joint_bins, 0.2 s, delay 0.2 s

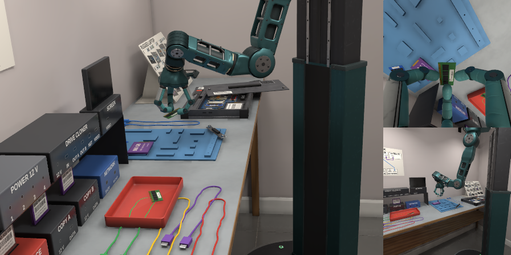R joints 18 11 105 -43 -109 -98, 403 -184 140, 9 -4 -99, 42 91 0, 25, tips 0 -25 137, 21 12 137, -11 6 131. Torso joints 784. Base. Camera 1215 1138 602, -53 -79 -31, -82 57 -6

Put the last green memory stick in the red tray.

108 139 118 138 137 110 18 128 128 128 128 128 128 128 128 128 128 128 128 128
